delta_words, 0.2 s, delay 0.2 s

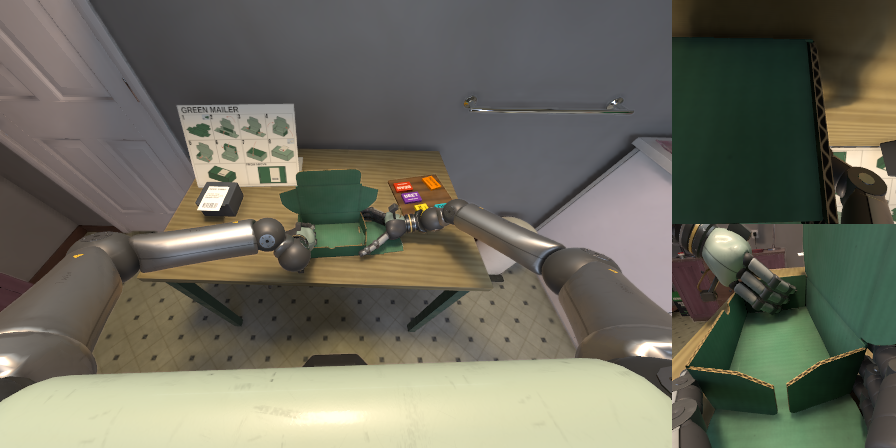R 82 620 428, -96 26 -1, -1 0 100, 126, tips 0 -83 141, 23 78 144, 0 71 145, -23 71 146. L -115 622 427, -8 67 74, -100 -7 -4, 8, tips 0 18 143, 23 -12 145, 0 -8 145, -23 -4 145. Base. Camera 1459, 0 80 59, 100 0 0

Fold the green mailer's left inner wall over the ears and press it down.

R right 19 up 1 away 1 tipnear 1 cw 1t500497498i500505497m500504500r500504500 L right 3 down 3 near 2 tipaway 1 tipleft 1 close 8t500477489i500504499m500512494r500513493 B500500500
